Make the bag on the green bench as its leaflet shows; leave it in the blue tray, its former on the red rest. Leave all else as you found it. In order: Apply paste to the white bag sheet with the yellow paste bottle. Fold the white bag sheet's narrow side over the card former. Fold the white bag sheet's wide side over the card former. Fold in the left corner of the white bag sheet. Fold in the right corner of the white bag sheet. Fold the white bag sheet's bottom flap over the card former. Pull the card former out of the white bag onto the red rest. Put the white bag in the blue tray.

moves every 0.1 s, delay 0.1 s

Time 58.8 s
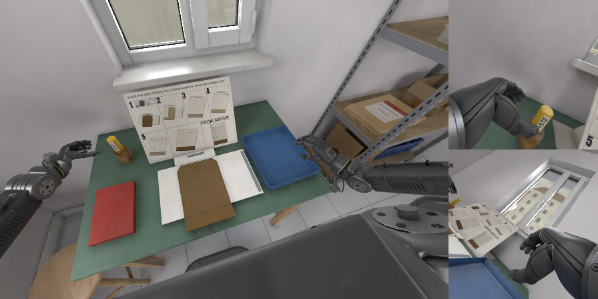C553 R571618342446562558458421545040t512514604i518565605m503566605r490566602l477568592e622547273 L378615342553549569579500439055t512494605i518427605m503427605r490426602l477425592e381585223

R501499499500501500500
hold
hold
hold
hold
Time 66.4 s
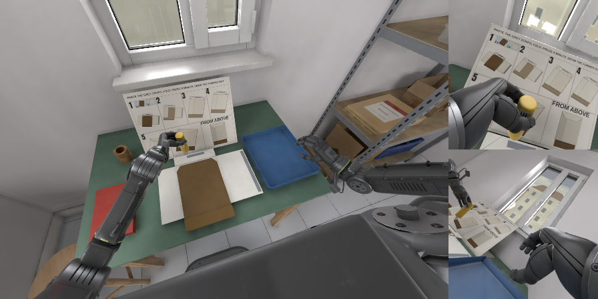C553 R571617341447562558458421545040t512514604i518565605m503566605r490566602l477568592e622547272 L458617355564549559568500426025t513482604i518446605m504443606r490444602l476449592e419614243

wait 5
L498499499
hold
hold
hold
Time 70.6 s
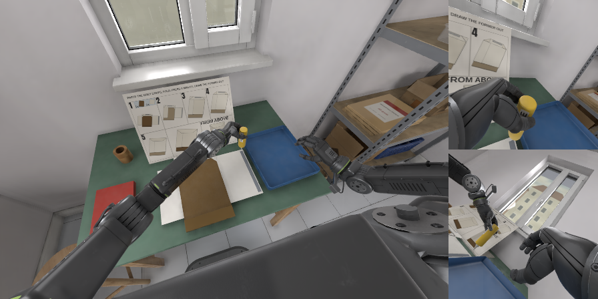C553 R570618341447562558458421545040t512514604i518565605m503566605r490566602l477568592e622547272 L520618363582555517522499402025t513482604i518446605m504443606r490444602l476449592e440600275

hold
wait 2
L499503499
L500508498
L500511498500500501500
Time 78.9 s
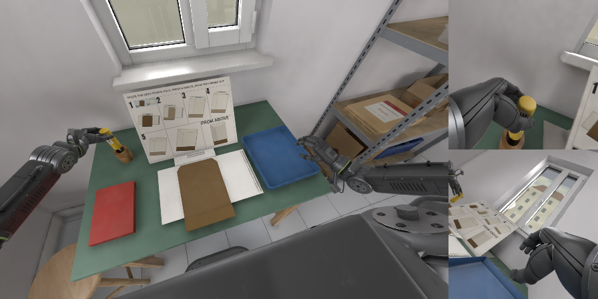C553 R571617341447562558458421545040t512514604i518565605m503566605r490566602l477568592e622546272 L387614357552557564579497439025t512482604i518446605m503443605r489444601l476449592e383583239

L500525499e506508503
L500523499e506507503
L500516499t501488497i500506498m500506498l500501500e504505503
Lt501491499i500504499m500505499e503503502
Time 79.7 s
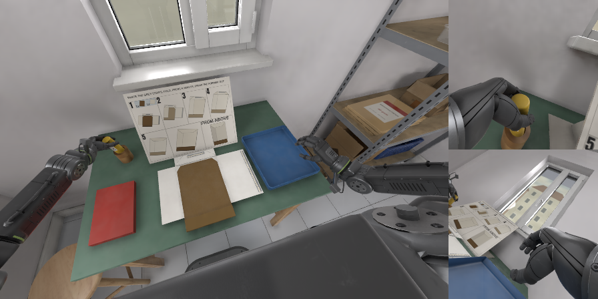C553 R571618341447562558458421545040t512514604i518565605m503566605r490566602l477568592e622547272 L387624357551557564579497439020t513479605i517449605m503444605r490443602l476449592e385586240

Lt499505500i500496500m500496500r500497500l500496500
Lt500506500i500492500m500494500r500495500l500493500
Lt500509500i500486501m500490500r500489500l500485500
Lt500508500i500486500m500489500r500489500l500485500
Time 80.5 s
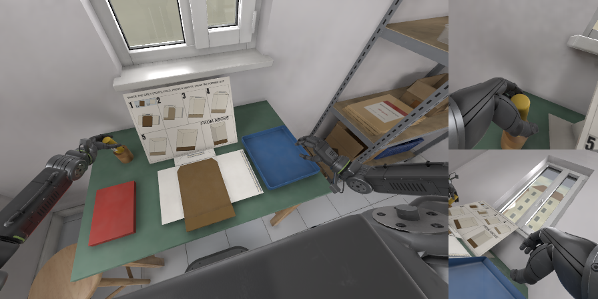C553 R571618341447562558458421545040t512514604i518565605m503566605r490566602l477568592e622547272 L387624357551557564579497439051t512493604i518429605m503429605r489429602l476427592e385586240

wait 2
L494492490501500501500
L487484482501501502500
L483477474503505506500
L485475470506509511500
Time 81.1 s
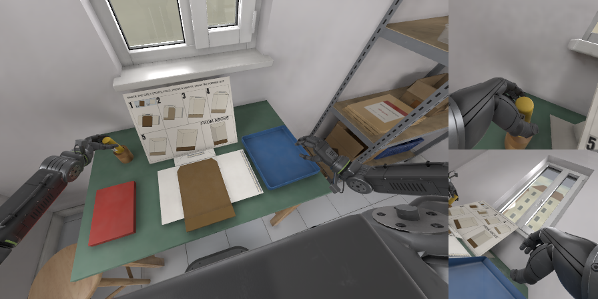C553 R571618341447562558458421545040t512514604i518565605m503566605r490566602l477568592e622547272 L384620353551558564578500438051t512493604i518429605m503429605r489429602l476427592e382583236

L495478467508512515500
L507484466509514517500t500497500i500503500m500503500r500503500l501502500
L520492467509515518500t500495500i500505500m500505500r500505500l501504500
R497500498 L529499469509515518500t500495500
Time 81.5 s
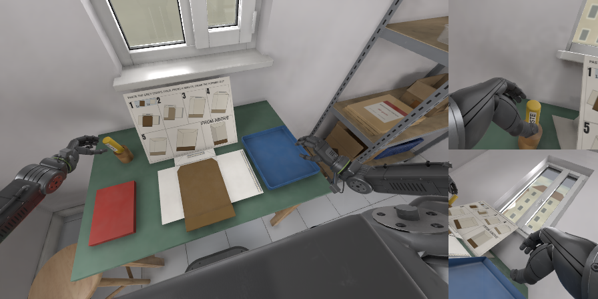C553 R571617341447562558458421545040t512514604i518565605m503566605r490566602l477568592e622547272 L384614343549561562568518429047t512491604i518432605m503431605r489431602l477429592e378578226

R480502493499499500500 L535503471509515518500i500502500m500501500l500503500
R460505486499497499500 L537505472509515517500t501492500i500504500m500502500
R443508481498496498500 L538506472509515517500t500499500i500501500m500501500
R435509477498496498500 L538507472509515518500t500495500i500503500m500503500
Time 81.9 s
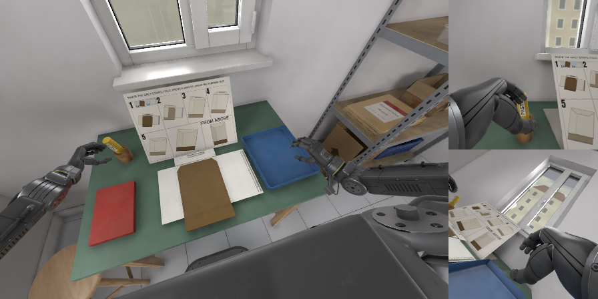C553 R561619339446563556457422545040t512514604i518565605m503566605r490566602l477568592e622548274 L395616334546564561551537422037t513485605i518436605m503434605r489434602l477432592e380582217

R433509476498496498500 L538507472509515518500t500502500i500499500m500501500
R432508476498495498500 L539507472510515518500
R432508476498495498500 L539507472510515517500m500499500
R432508476498495498500e485530523 L539507471509515517500
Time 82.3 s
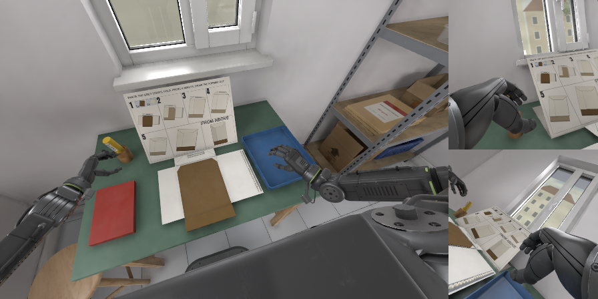C553 R541622332445565553453424545040t512514604i518565605m503566605r490566602l477568592e620556278 L407618326543567560529553420038t513486605i518435605m503435605r489434602l477432592e383586209

R432509476498495498500 L539508471509515518500t500501500
R431509476498495498500 L539508471509515518500
R432509476498495497500 L538511471509514518500
R432510476498495497500 L538513472509515517500
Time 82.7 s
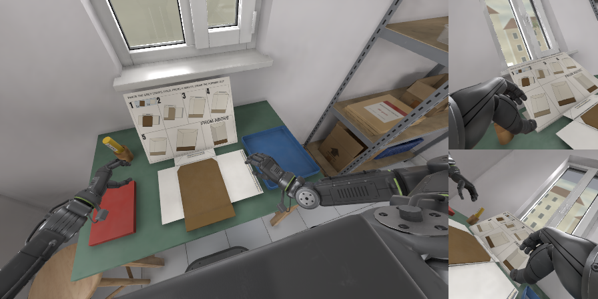C553 R519626325444567549450426545040t512514604i518565605m503566605r490566602l477568592e613567286 L419621317539569561505564423039t513487605i518435605m503434605r489434602l477432592e387589203

R435514477498495498500 L535519475509515517500
R440520478498495498500e462543523 L532525478509515517500
R452526482498496498500 L527532484509515518500
R464528487 L522537488509514517500
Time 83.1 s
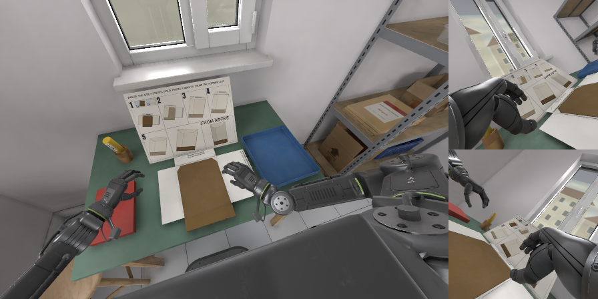C553 R500631318444570545446428543040t512514604i518565605m503566605r490566602l477568592e603580293 L429628310535570562481570431039t513487605i518435605m503434605r489434602l477432592e390592200

R479521492499498499500 L516539493506510513500
L512538496e517520505
R497505497 L508528498501503503500
hold
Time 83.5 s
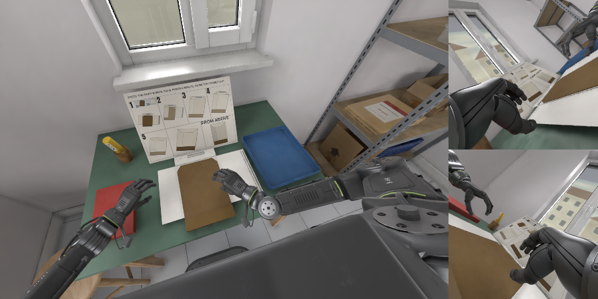C553 R495636316444570543444429543040t512514604i518565605m503566605r490566602l477568592e598585295 L433640309533571563468571437039t513487605i518435605m503434605r489434602l477432592e395597201

hold
hold
hold
hold
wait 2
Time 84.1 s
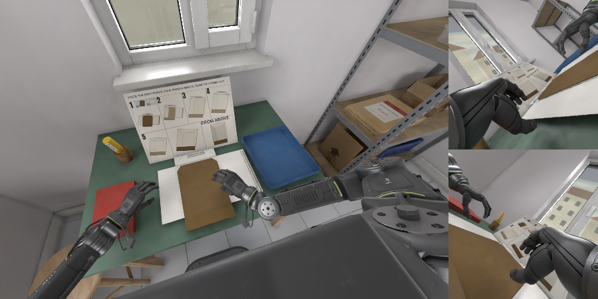C553 R495637316444571543444429543040t512514604i518565605m503566605r490566602l477568592e597585295 L434641309533571562467571437039t513487605i518435605m503434605r489434602l477432592e396598202

hold
R501500500 L501499499
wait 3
R500506500 L504507501
R499513500 L508513502
R500517499 L512514504
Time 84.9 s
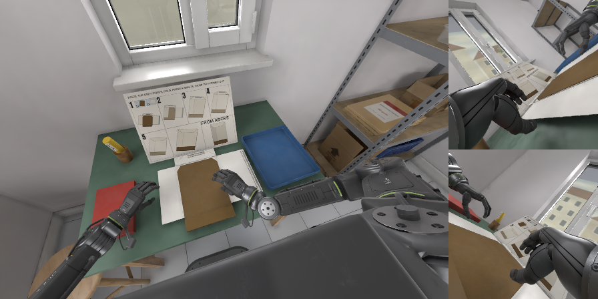C553 R495638317444570543444429543040t512514604i518565605m503566605r490566602l477568592e597586295 L435643309533571562467571437039t513487605i518435605m503434605r489434602l477432592e397599202

R501517499 L515510504
R501512498 L516505504
L516500504
L513490503
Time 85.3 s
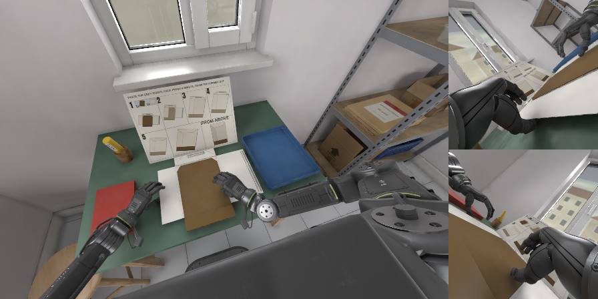C553 R495642316443570543444429543036t512517604i518565605m503566605r490566602l477568592e596588294 L439646311533571562467571437039t512486604i518435605m503434605r489434602l477432592e399602204

Rt501495501 L510480503
Rt501494501 L511469503
Rt501492501 L515464504500499499500
Rt501491501 L519465506498496496500
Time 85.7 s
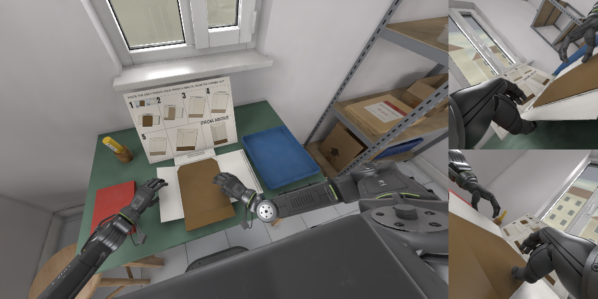C553 R495643316444571543444429543035t512518604i518565605m503566605r490566602l477568592e596588294 L443638312533571562467570437040t512487605i518435605m503434605r489434602l477432592e397600205

Rt501490501 L522470508496492492500
Rt501489501 L524477510493489488500
Rt501488501 L526484511492487486500
Rt501487501 L527493511492485485500t501499500
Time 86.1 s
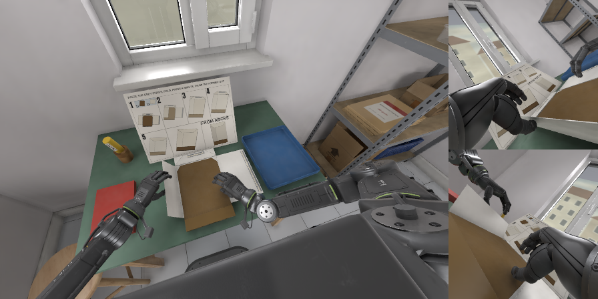C553 R495643316444570543444429543035t512518604i518565605m503566605r490566602l477568592e596588294 L450630315534571561481569430040t512487605i518435605m503434605r489434602l477432592e399603206

Rt501486501 L528501511491485484500
Rt501485501 L525511510491484484500
Rt501485501 L522519509491485484500
Rt501484501 L515527507491484484500t500499500
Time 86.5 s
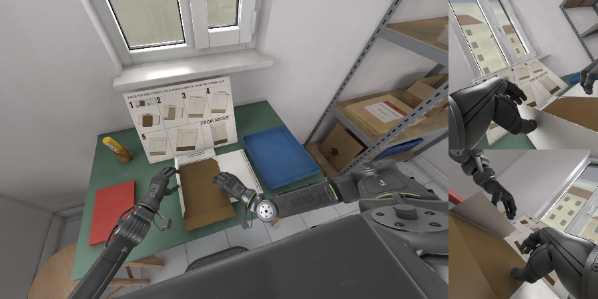C553 R495642317444570543444429543036t513517604i518565605m503566605r490566602l477568592e595588294 L458632318536571560505563423039t513487605i518435605m503434605r489434602l477432592e413612206

Rt501483501 L510532504492485485500
L505532501494489489500
Rt501482500 L503529498496493493500
Rt501481499 L501520498t500501500
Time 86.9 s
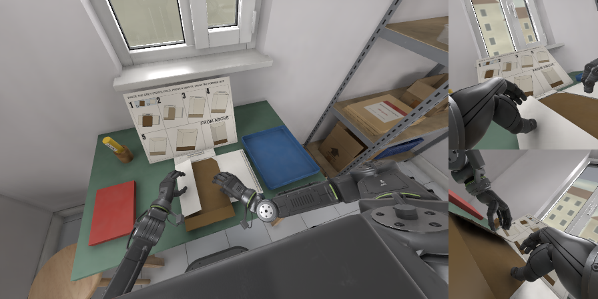C553 R494642317443570543444429543036t513517605i518565605m503566605r490566602l477568592e595588295 L460642319538570560523555420038t513485605i518435605m503434605r489434602l477432592e428617204

Rt501480499
Lt498505500
Rt501480499 Lt497508501
Rt502479499 Lt496510501
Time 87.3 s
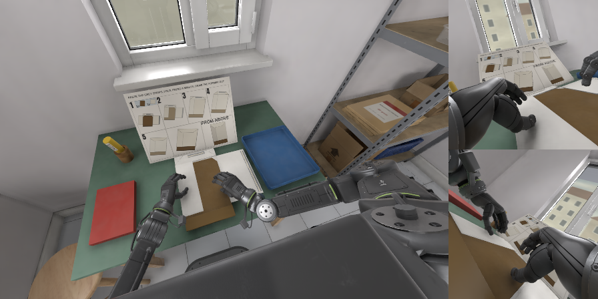C553 R494642317443570543444429543038t512515604i518565605m503566605r490566602l477568592e595588295 L461644319538570560525554420033t516480603i518435605m503434605r489434602l477432592e430618203

L501503501t495512501
R501501499 Lt494513501
R501491499 Lt494514501
R503479499499501499500 Lt493515501
R513472495500504500500t502484499 Lt493517501
R526472491500507500500t501493499 Lt493518501
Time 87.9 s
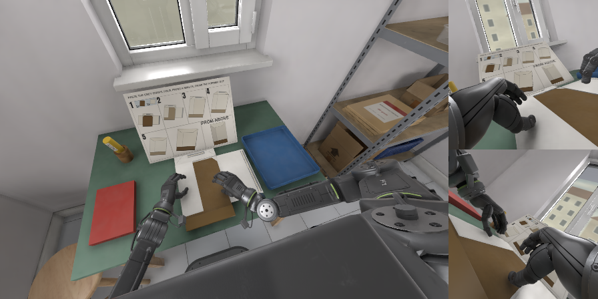C553 R495639317444571543444429544053t514500604i518565605m503566605r490566602l477568592e598586294 L461643319539570560525554420033t515480603i518435605m503434605r489434602l477432592e430618203

R541481486500509500500t499510501 Lt492519501
R551491484500510500500t498515501 Lt492520500
R557499481500510500500t498514501 Lt492521500
R559504481500510500500e526476478 Lt492522500
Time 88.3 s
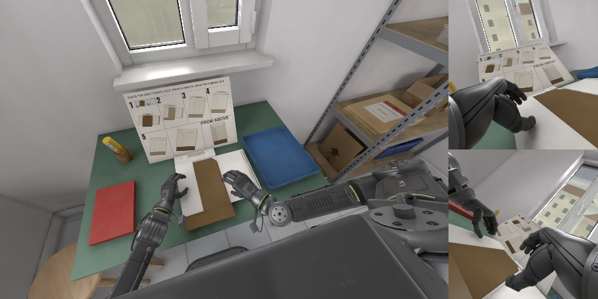C553 R507633313448571548448429549045t513508604i518565605m503566605r490566602l477568592e607579288 L461643319539570560525554420034t514481604i518435605m503434605r489434602l477432592e429618203

R558509484500510500500 Lt492523499
R554514489501510500500 Lt492524499
R546520495501509500500 Lt492525498
R536523500500508500500
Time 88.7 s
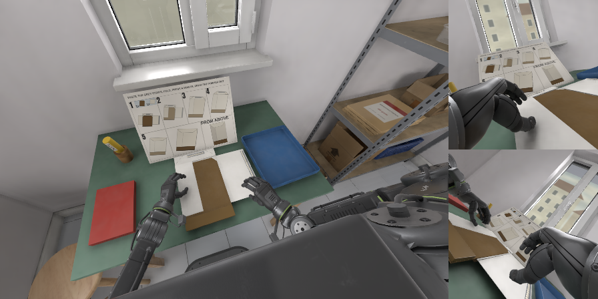C553 R525636308454571553454429554041t513513605i518565605m503566605r490566602l477568592e613573282 L461643319539570560525554420035t514482604i518435605m503434605r489434602l477432592e429618203

R523518502
Lt492525498
hold
Lt492524498
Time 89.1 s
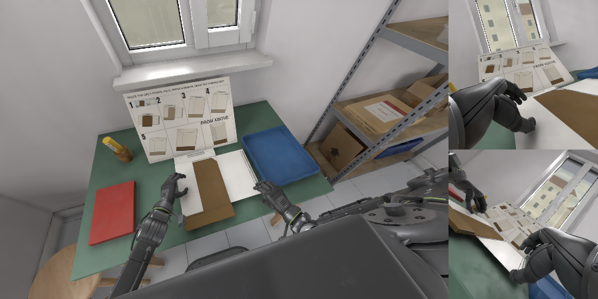C553 R533641308456571556457429556040t513513605i518565605m503566605r490566602l477568592e613573281 L461643319538570560525554420036t513483604i518435605m503434605r489434602l477432592e429618203

Lt492525498
hold
Lt492524498
Lt492522498
R499500501
R498500501 Lt493519498
hold
Lt493516499
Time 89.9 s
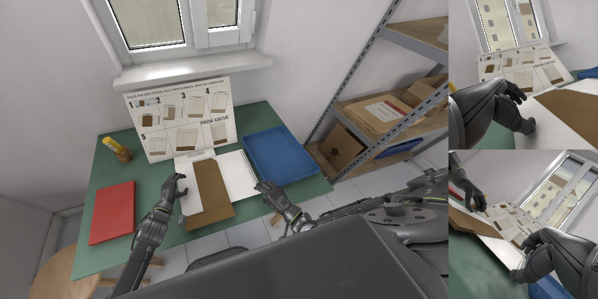C553 R533642309457571556457429556040t513513605i518565605m503566605r490566602l477568592e613574281 L461643319538570560525554420036t513484602i518435605m503434605r489434602l477432592e429618203

hold
R499500500 Lt494513499
Lt493514499
hold
hold
hold
Lt493513500
Lt493514500
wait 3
Lt493513500
Lt493514500
hold
Lt493514501
Lt493513501
Lt493514501
Lt493513500
R498505503
R497512507
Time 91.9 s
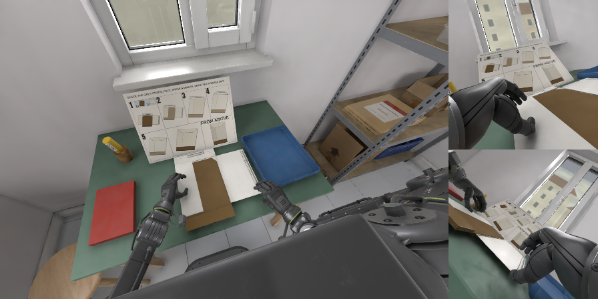C553 R532642309457571556457429556040t513513605i518565605m503566605r490566602l477568592e613574282 L461643319538570560525554420036t513483601i518435605m503434605r489434602l477432592e430618203

R495513512
R494510516
R493505518
R494502518
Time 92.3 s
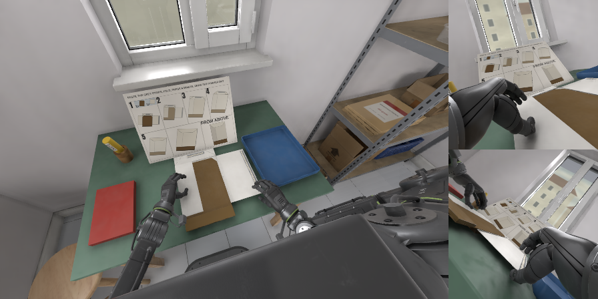C553 R531645312456571556457429556040t513513605i518565605m503566605r490566602l477568592e611576283 L461643319538570560525554420036t513483601i518435605m503434605r489434602l477432592e430618203

R496493515501499500500
R499483510501496501500
R499469504502491502500
R497459500503485503500
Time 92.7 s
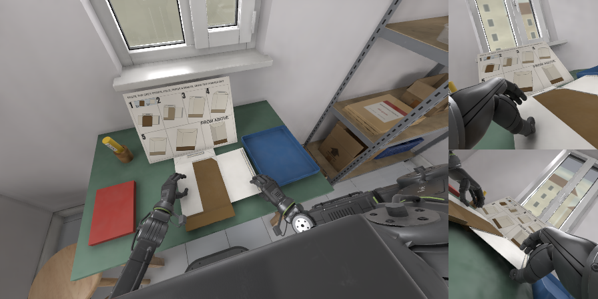C553 R530643317455570555456429555040t513513605i518565605m503566605r490566602l477568592e612573283 L461643319538570560525554420036t513483601i518435605m503434605r489434602l477432592e430618203

R491452496504480505500
R485450494504478505500
R476452491504477506500
R469456489504476506500
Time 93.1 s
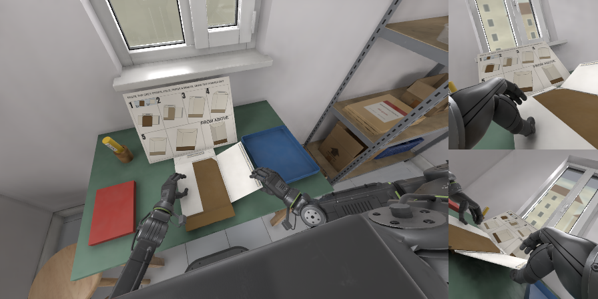C553 R527628316442566547450425543040t513513605i518565605m503566605r490566602l477568592e617563281 L461643319538570560525554420036t513483601i518435605m503434605r489434602l477432592e430618203

R462462486504476506500
R457468485504476506500
R451475486504479505500e488510520
R447481487503483504500
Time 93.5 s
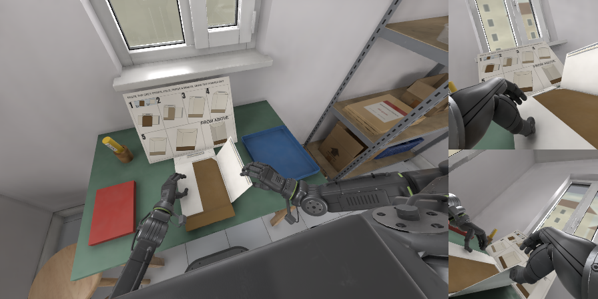C553 R515616311428560534446420526040t512513605i518565605m503566605r490566602l477568592e616562284 L461643319538570560525554420036t513483601i518435605m503434605r489434602l477432592e430618203

R444490498501490503500
R443498510498497502500
R445504524493504501500
R449508533489511501500
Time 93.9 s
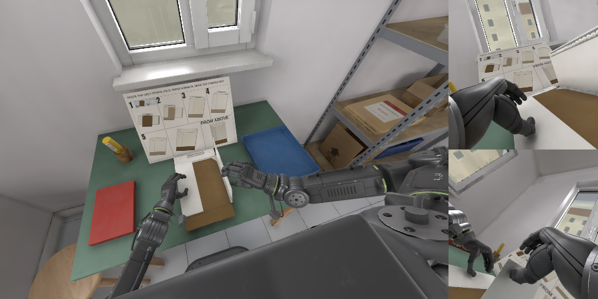C553 R498614311423558526446418520040t512513605i518565605m503566605r490566602l477568592e607572293 L461643319538570560525554420036t513483601i518435605m503434605r489434602l477432592e430618203

R454511539486515501500
R458514541485517501500e460530522 Lt494512500
R460516543485518500500
R461519544485519500500
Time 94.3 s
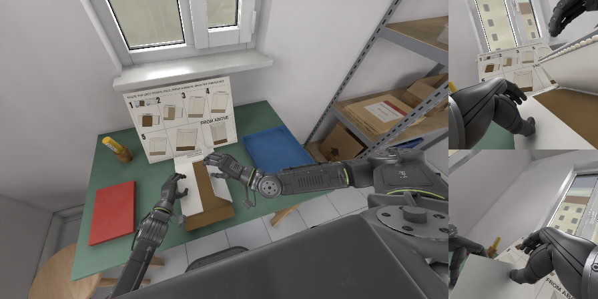C553 R484617323425560528451422539040t512513605i518565605m503566605r490566602l477568592e595582300 L461644319538571560525554420036t513483601i518435605m503434605r489434602l477432592e430618203

R463522544484519499500
R464524543484519500500
R466528541484519500500
R467532538484519500500
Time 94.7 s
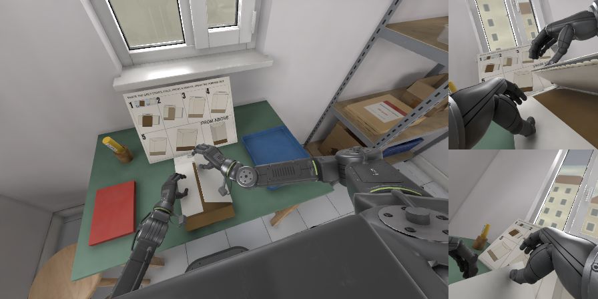C553 R473624337431565531461430560040t512513605i518565605m503566605r490566602l477568592e581589305 L461644319538571560525554420036t514483600i518435605m503434605r489434602l477432592e430618203

R471537532486517500500
R476540526488514499500 Lt493512501
R484539517492510499500
R491534509
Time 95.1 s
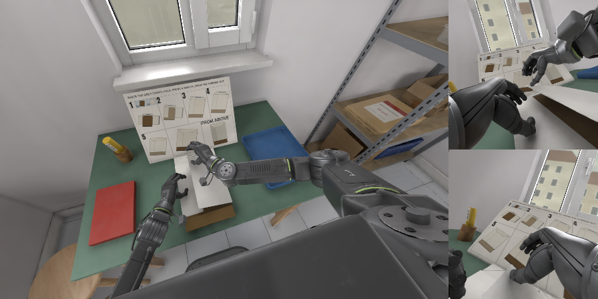C553 R464635347436570532472440575040t512513605i518565605m503566605r490566602l477568592e568595306 L461644319538571560526554420036t514483601i518435605m503434605r489434602l477432592e430618203

R497524502
R500514496
R505506484
R509505470e511505492
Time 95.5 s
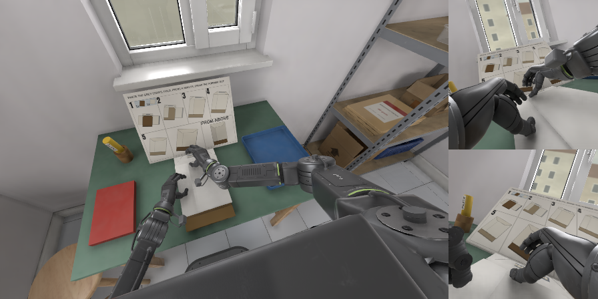C553 R463642348437571533475442577037t513516604i518565605m503566605r490566602l477568592e565598305 L461644319538570560525554420036t514483601i518435605m503434605r489434602l477432592e430618203

R513503458t499495500e517505489 Lt492512500
R515502453t498493500
R516502451t498491500
R516502451t498490501
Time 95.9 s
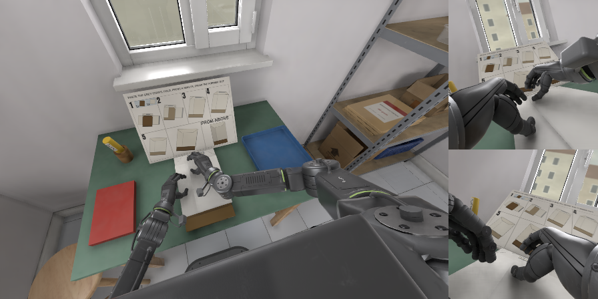C553 R466642336438571533475442577034t514519604i518565605m503566605r490566602l477568592e570599301 L461644319539570560525554420036t514483601i518435605m503434605r489434602l477432592e430618203

R516502450t498490501
R516503449t498489501
R516503449t497487501
R516503450t497486501e514508481
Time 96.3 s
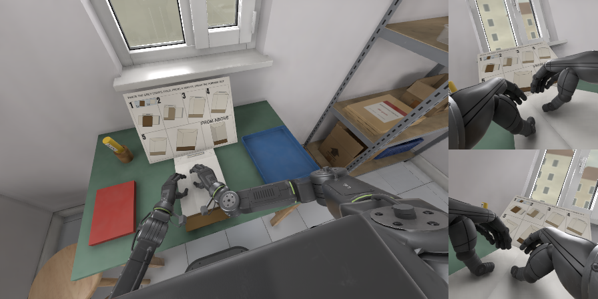C553 R471642321437571533475442577035t514518604i518565605m503566605r490566602l477568592e576602295 L461644319539570560525554420036t514483601i518435605m503434605r489434602l477432592e430618203

R516503450t497485501e513507482
R516503451t497484501e511507481
R512503461t497483500e509506484
R508503476t496482500e505504490
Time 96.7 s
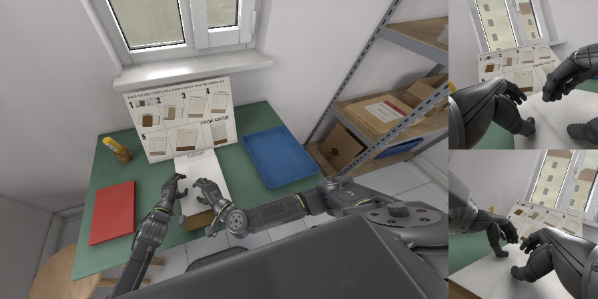C553 R476642307437571533475442577035t514518604i518565605m503566605r490566602l477568592e579604290 L461644319539570560525554420036t513483601i518435605m503434605r489434602l477432592e430618203

Rt496481500
Rt496481500
Rt496480499
Rt495479499
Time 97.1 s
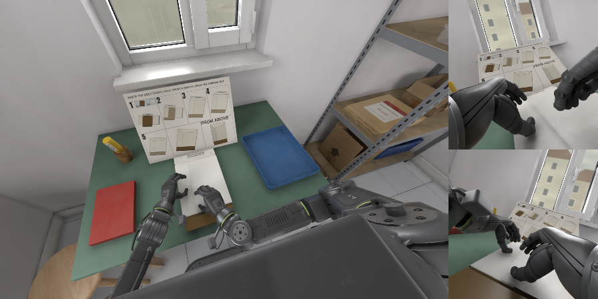C553 R477642303437570533475442577036t514517604i518565605m503566605r490566602l477568592e580604289 L461644319539570560525554420036t513483601i518435605m503434605r489434602l477432592e430618203

Rt495479499 L499503499
Rt495479499 L499494500501501502500
Rt495479499 L499482500501502502500
R501504498 L498474503503506505500
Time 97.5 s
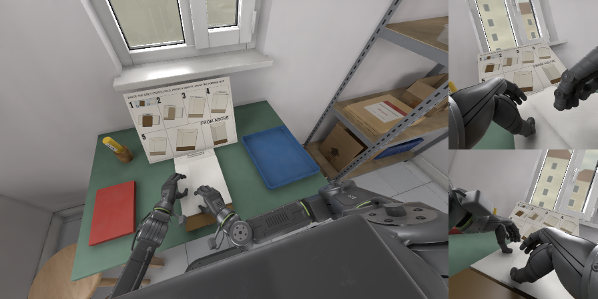C553 R477642302437570533475442578038t514516604i518565605m503566605r490566602l477568592e580604289 L461643319538571560525554420039t511486601i518435605m503434605r489434602l477432592e429618203

Rt495480499 L497471506506512508500t496508500
L495477511508516511500t504496502
L492484516509518512500t506493503
Rt495481499 L489491519508518512500t506492503
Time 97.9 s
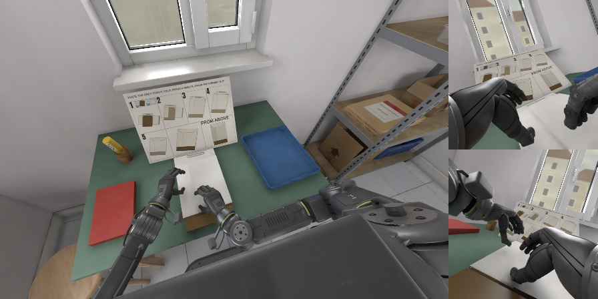C553 R477642302437571533475442578038t513515604i518565605m503566605r490566602l477568592e580604289 L460635321539571559511560421046t508494602i518435605m503434605r489434602l477432592e415614210

L487495520508518512500t503494501
Rt495482498 L486498520508519512500t501497501
Rt495483498 L486499520509519513500t501499500
Rt495484498 L486499520509519513500
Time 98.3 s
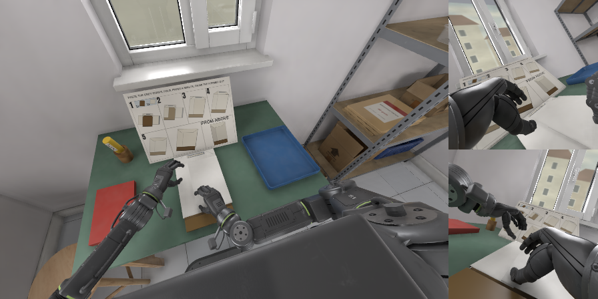C553 R477642302437571533475442578038t514515603i518565605m503566605r490566602l477568592e580604289 L457634328542570558487567427039t512487604i518435605m503434605r489434602l477432592e401606222

Rt495486499 L486499520509518513500
Rt496488499 L486499520508518512500
Rt496489499 L486499519508518512500
Rt496489500 L486500519508518513500
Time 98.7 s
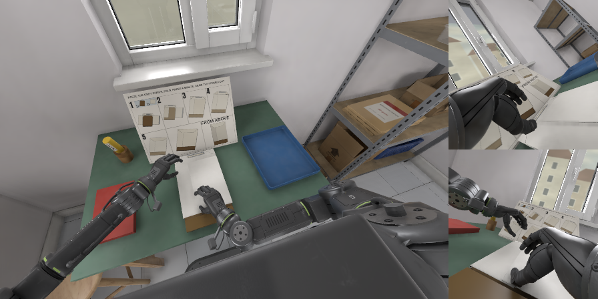C553 R477642302437571533475442578038t513515601i518565605m503566605r490566602l477568592e580604288 L453634334543570556465571439040t513487604i518435605m503434605r489434602l477432592e393598234

L486500519508518513500e490477536
L486500519508519513500
L487501519508519513500
L487502519508519513500
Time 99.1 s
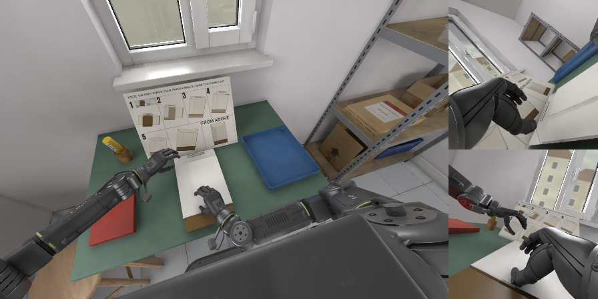C553 R477642302437571533475442578038t513515601i518565605m503566605r490566602l477568592e580604288 L449634340545571554444569454040t513487604i518435605m503434605r489434602l477432592e390591245

L487504518508518513500
L489508517508518513500
L491513516508518513500
L494518514508518513500
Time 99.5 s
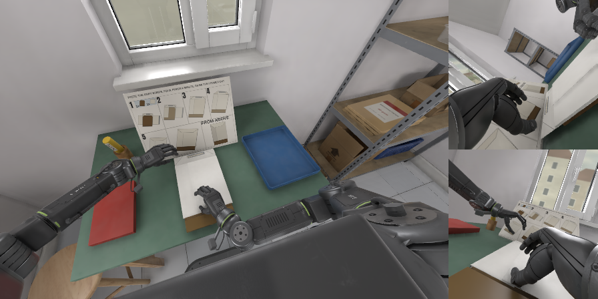C553 R477642302437571533475442578038t513515601i518565605m503566605r490566602l477568592e580604288 L445636346545573552428564473040t513487604i518435605m503434605r489434602l477432592e393588255

L496521512508518513500
L498518508506514510500
hold
Rt495489500
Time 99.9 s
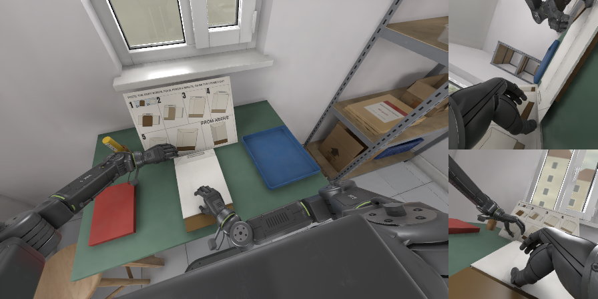C553 R477642302437571533475442578038t513515601i518565605m503566605r490566602l477568592e580604288 L443642349546574550418556492040t513487604i518435605m503434605r489434602l477432592e400588264

hold
hold
hold
hold
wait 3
